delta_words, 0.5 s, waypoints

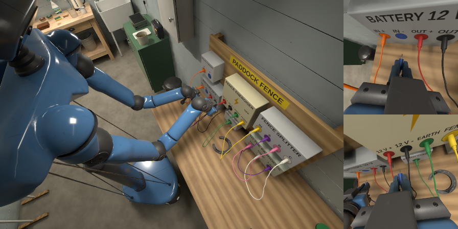R 145 818 557, 46 80 37, 41 18 -89, 11. L 55 924 762, 33 81 48, 39 34 -86, 11. Base. Camera 1024, -13 83 55, 99 15 0

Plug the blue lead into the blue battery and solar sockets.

R right 0 tipaway 0 close 11 L right 2 down 14 away 17 tipaway 0 close 11 B500500500
